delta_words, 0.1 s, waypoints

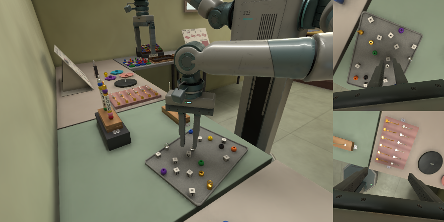R -117 146 967, 0 100 0, -62 0 78, 128. L 57 344 422, 0 100 0, -96 0 30, 26. Base. Camera 400, -2 47 88, 100 4 0

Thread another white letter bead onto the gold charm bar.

R away 1 tipaway 0 L down 9 near 2 tipaway 0 B500500500
